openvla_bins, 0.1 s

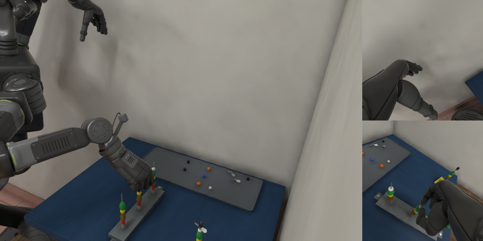R -125 195 874, -3 78 63, 93 25 -27, 0, tips 17 34 106, 19 55 109, 6 44 66, -10 41 59, -22 40 54. L -315 -311 1059, -11 84 53, -44 44 -78, 96, tips 15 12 123, 21 -106 124, 4 -106 125, -13 -107 122, -28 -104 102. Base. Camera 693, 6 -89 -45

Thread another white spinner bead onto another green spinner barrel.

128 127 127 128 128 128 5 128 127 128 128 129 128 128 128 128 128 128 128 128 128 128 128 128 128 128 128 128 255 128 128 128 128 128 128 128 128 128 128 128 128 128 128 128 128 128 128
